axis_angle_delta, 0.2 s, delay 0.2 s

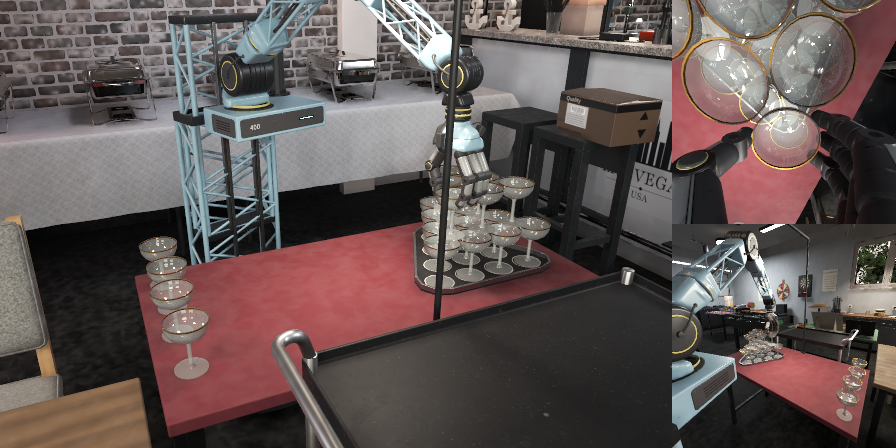R 853 63 230, 3 -2 -100, 100 -6 3, 81, tips 0 -50 176, 30 43 178, 0 54 178, -30 46 179. Base. Camera 1633 -997 689, -70 61 -39, 66 75 -1

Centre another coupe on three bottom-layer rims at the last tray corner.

position: 0.0 0.1 -0.1; rotation: 0.36 -0.93 -0.02 0.1; gripper: 9.4; thumb: 0.0 -0.8 0.0; index: 0.0 0.6 0.0; middle: 0.0 0.6 0.0; ring: 0.0 0.6 0.0
base: 0.0 0.0 0.0
